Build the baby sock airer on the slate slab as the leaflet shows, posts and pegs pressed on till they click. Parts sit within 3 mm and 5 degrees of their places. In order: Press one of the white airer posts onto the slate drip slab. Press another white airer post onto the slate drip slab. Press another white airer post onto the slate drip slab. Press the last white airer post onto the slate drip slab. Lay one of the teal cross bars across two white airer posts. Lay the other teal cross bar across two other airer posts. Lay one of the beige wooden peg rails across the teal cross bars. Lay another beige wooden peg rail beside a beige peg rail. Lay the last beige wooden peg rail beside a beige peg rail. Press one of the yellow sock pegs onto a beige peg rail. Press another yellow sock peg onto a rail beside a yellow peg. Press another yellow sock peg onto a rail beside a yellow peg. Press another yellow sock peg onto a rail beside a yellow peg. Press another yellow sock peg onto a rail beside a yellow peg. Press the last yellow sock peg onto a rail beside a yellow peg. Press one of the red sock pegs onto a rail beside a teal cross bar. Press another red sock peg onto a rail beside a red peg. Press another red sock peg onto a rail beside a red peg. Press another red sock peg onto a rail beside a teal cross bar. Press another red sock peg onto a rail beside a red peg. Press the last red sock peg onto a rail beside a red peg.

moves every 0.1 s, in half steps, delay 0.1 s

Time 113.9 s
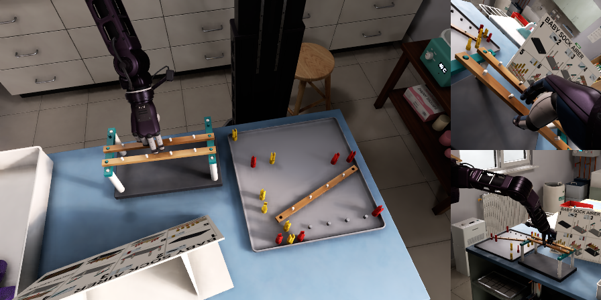C558 R450667362502600498519498402031t513518605i520561606m505562605r492534555l482533550e427576429

R509458499m500499500
R524442499500498500500m500498500
R543432494500496500500
R572442488500492500500
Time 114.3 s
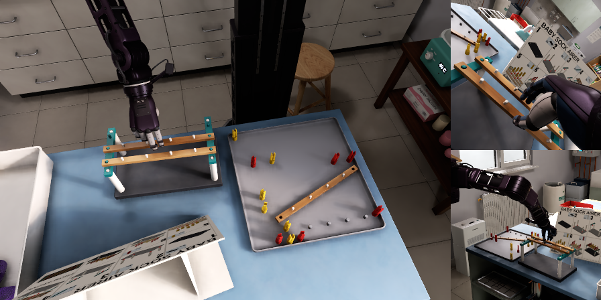C558 R453659362502600498519498402030t513518605i520561606m505561606r492533556l482533550e426574433

R596460481500490500500
R613484477500488500500
R618502477500488500500
R618516477500488500500
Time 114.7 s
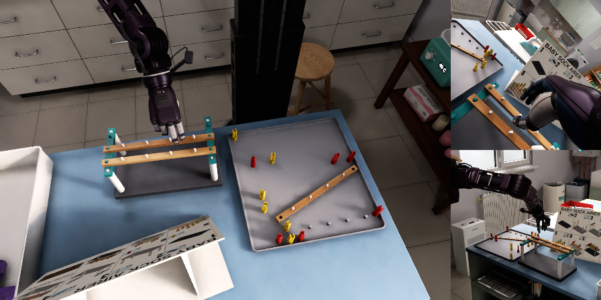C558 R471652358502600499526498403030t513518605i520561606m505561606r492533556l482533550e429574424

R617526478500488500500
R616532480500488500500
R614536480499488502500
R614540480499488502500
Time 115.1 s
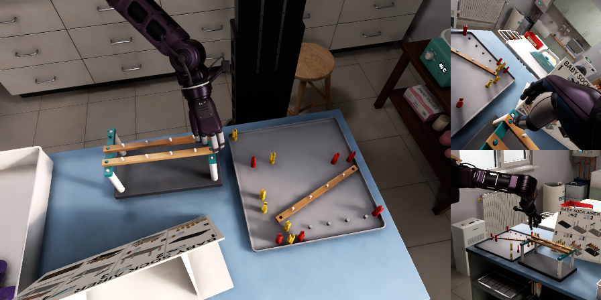C558 R492657354502600499533498406030t513518605i520561606m505561606r492533556l482533550e439580408

R610544480500490500500
R607546481498490499500
R607548481498488499500e584542443
R606550483498488499500
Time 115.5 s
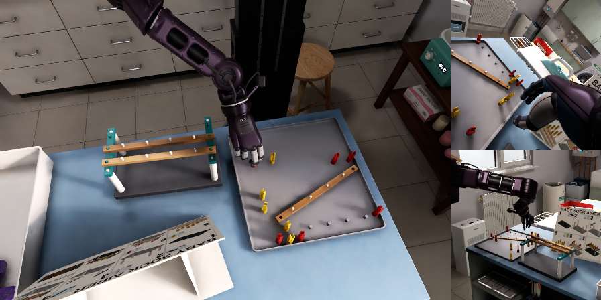C558 R513666349501600499540499408030t513518605i520561606m505561606r492533556l482533550e454588396

R606550483500490500500
R606554483499490502500
R604556482497490501500
R600558482497488501500
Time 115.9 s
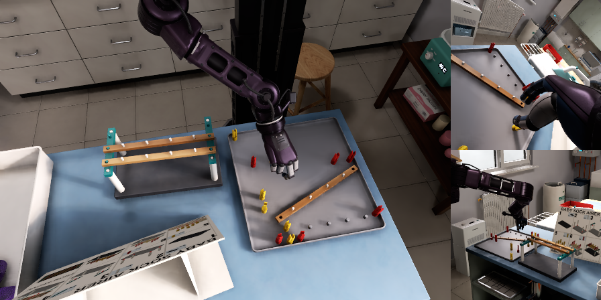C558 R533677345501600499547499412030t513518605i520561606m505561606r492533556l482533550e473597389

R593556484498490499500e602540488
R579550487500492500500
R565544488498494499500
R546536493
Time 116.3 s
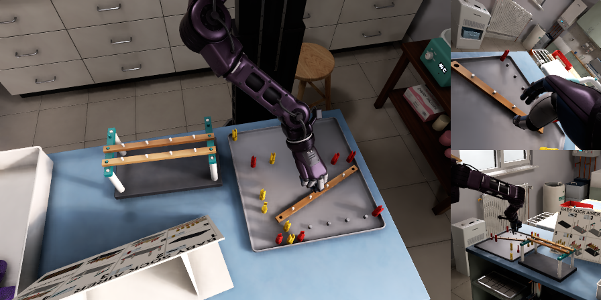C558 R550687342501600499552499415030t513518605i520561606m505561606r492533556l482533550e491604387

R531526498498496499500
R515514500
R508506501
hold
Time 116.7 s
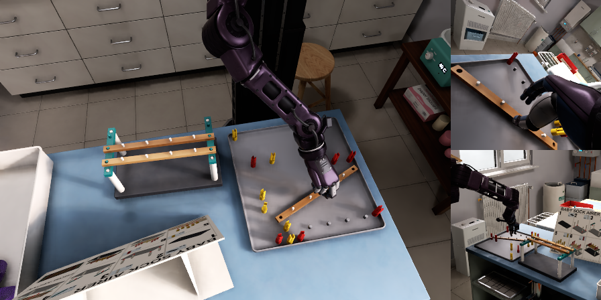C558 R556692341501600499554498416030t513518605i520561606m505561606r492533556l482533550e497607388

hold
hold
R499522502499500502500t500506500i500494500m500494500
R497544501
R499548502t500506500i500494500m500494500
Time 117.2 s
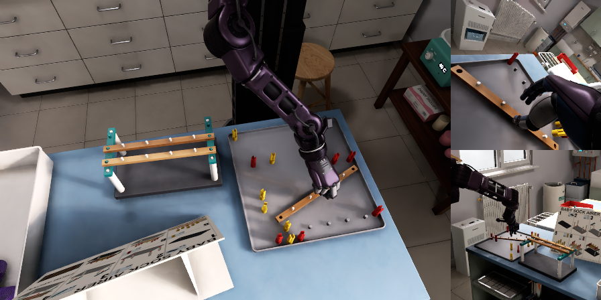C558 R556694341501600498554498416024t513521605i520558606m505558606r492533556l482533550e499610390

R502534501t500505500i500494500m500494500
Rt500505500i500494500m500494500
R501506503t500505500i500493500m500494500
Rt500503499i500498499m500498499
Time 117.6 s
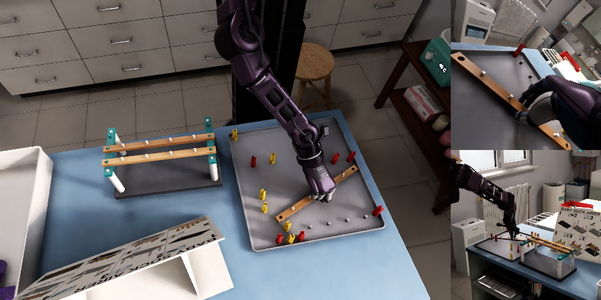C558 R556700341501600498554498416013t513525605i520551606m505551606r492533556l482533550e502613392

Rt500507497i499497498m500498498r500501498l501500499
Rr500500497l501500498
R502500501t500507498
Rt500506499r500500498l500500498
